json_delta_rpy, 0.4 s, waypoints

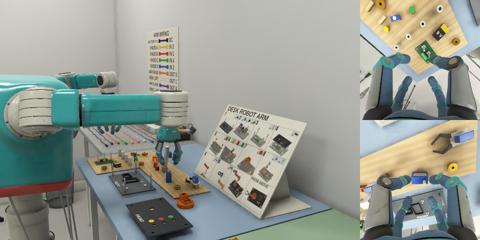R 473 -38 80, 1 1 -100, -90 -43 -1, 47, tips 0 -30 123, 30 0 123, 0 30 123, -30 0 123. L 344 292 138, 0 1 -100, 11 -99 -1, 50, tips 0 31 123, 32 0 123, 0 -31 123, -31 0 123. Base. Camera 5 -1112 450, 42 89 -19, 90 -43 -1

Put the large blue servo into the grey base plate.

{"right": {"position": {"x": -2.9, "y": 1.7, "z": -47.0}, "rotation": {"roll": 0.0, "pitch": 0.1, "yaw": 0.5}, "grip": 0.31, "thumb": {"thumb_x": 0.0, "thumb_y": 4.0, "thumb_z": 0.0}, "index": {"index_x": -4.0, "index_y": 0.0, "index_z": 0.0}, "middle": {"middle_x": 0.0, "middle_y": -4.0, "middle_z": 0.0}, "ring": {"ring_x": 4.0, "ring_y": 0.0, "ring_z": 0.0}}, "left": {"position": {"x": -0.5, "y": 0.0, "z": 0.0}, "rotation": {"roll": 0.0, "pitch": 0.1, "yaw": -19.9}, "thumb": {"thumb_x": 0.0, "thumb_y": 0.1, "thumb_z": 0.0}, "index": {"index_x": 0.1, "index_y": 0.0, "index_z": 0.3}, "middle": {"middle_x": 0.0, "middle_y": -0.5, "middle_z": 0.4}, "ring": {"ring_x": -0.6, "ring_y": 0.0, "ring_z": 0.1}}}
